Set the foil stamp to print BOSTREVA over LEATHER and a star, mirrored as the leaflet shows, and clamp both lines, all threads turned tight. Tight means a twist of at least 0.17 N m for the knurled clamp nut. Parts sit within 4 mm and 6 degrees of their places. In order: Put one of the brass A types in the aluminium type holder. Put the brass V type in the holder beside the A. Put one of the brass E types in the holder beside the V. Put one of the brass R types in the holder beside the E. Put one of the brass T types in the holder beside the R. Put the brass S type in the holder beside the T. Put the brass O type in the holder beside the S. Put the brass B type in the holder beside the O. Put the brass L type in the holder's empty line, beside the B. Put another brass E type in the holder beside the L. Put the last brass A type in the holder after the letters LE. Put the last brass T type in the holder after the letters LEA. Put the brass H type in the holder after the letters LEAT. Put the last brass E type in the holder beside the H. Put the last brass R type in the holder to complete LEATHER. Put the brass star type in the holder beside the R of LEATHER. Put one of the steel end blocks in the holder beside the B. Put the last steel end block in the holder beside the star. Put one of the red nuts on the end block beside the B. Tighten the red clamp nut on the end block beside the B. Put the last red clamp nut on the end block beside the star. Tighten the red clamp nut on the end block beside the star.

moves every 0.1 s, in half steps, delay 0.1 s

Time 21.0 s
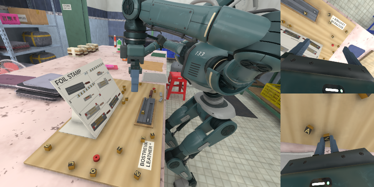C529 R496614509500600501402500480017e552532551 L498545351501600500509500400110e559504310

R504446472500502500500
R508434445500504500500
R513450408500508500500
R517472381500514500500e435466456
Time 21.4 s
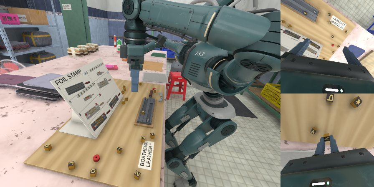C529 R497601498499600500401500484017e549529549 L498545351501600500509500400110e559504310

R519490368498520499500
R519496368497524501500
R519500368497526501500
R520500367498526499500e422482407
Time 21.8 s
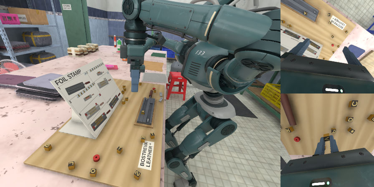C529 R501600473500600501400500498017e531523534 L498545351501600500509500400110e559504310

R520500367498524499500e427480397
R519500366497522501500
R520502367497516501500
R519502368498510499500
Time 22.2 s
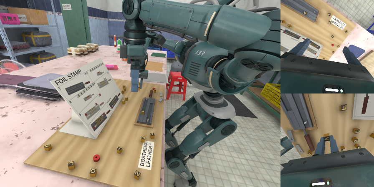C529 R506600440500600500401500516017e517521510 L498545351501600500509500400110e559504310

R519500368
R519500368
R519500377e488504383
R515500392
